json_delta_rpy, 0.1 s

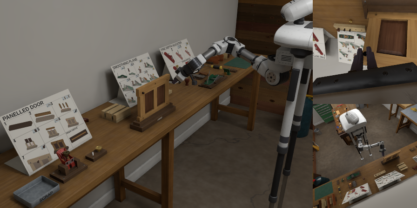R 788 222 223, 71 -24 -67, -1 94 -34, 10. Base. Camera -194 1904 931, 51 -76 -41, -83 -55 0

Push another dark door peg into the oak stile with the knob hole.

{"arm": {"position": {"x": 1.7, "y": 0.9, "z": -0.1}, "grip": 0.00}}
